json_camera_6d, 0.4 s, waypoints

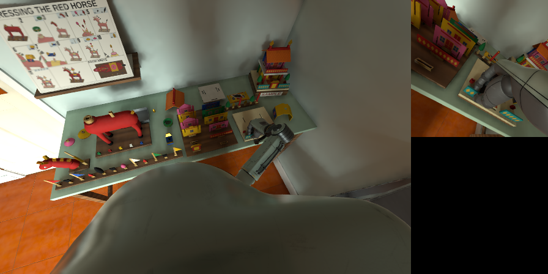R 276 -15 921, -2 45 89, -25 -87 43, 4, tips 19 45 149, 31 67 150, 8 68 150, -14 52 68. Base. Head -19 60. Camera 840, 0 -49 -87
{"arm": {"position": [0.276, -0.015, 0.921], "rotation": [-0.969, 0.213, -0.124, -0.246, -0.869, 0.429], "gripper": 0.004, "thumb": [0.019, 0.045, 0.149], "index": [0.031, 0.067, 0.150], "middle": [0.008, 0.068, 0.150], "ring": [-0.014, 0.052, 0.068]}, "base": [0.000, 0.000, 0.000], "head": [-0.333, 1.054]}

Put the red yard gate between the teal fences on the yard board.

{"arm": {"position": [0.276, -0.016, 0.919], "rotation": [-0.969, 0.214, -0.123, -0.246, -0.869, 0.430], "gripper": 0.014, "thumb": [0.019, 0.039, 0.149], "index": [0.031, 0.073, 0.150], "middle": [0.008, 0.072, 0.150], "ring": [-0.014, 0.049, 0.077]}, "base": [0.000, 0.000, 0.000], "head": [-0.333, 1.054]}
